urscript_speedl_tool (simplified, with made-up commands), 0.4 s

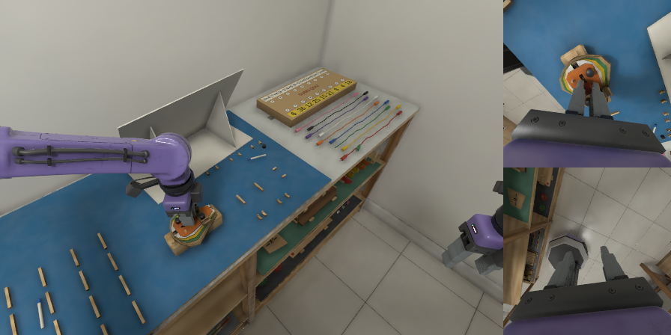R 419 476 200, 0 100 0, 97 0 -23, 50. L -155 524 333, 0 100 0, -3 0 100, 15. Base. Camera 622, 0 72 69, 100 0 0

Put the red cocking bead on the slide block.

right: speedl(in_tool([0.000, 0.000, 0.000, 0.00, 0.00, 0.00]), a=5)
right: rq_move(121)
left: speedl(in_tool([0.000, 0.000, 0.000, 0.00, 0.00, 0.00]), a=5)
left: rq_move(181)
set_base([0.000, 0.000, 0.000])
